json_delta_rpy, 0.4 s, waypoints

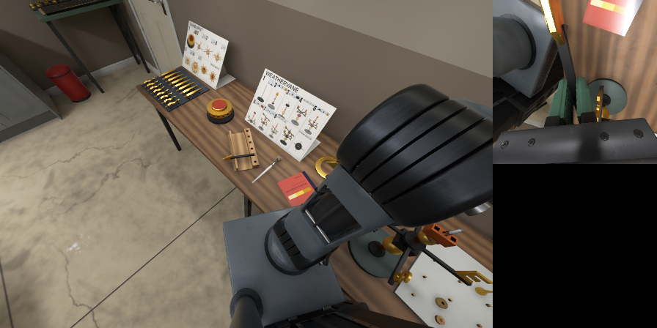R 149 -235 323, 2 39 -92, 61 -74 -29, 9. Base. Camera 7 151 786, 52 -12 -84, -22 -98 0

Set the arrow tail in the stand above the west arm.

{"arm": {"position": {"x": -123.7, "y": -47.6, "z": 43.9}, "rotation": {"roll": -22.5, "pitch": 1.3, "yaw": -7.6}, "grip": 0.00}, "base": {"forward": 0.1, "left": 0.0, "turn_left": 0.0}}
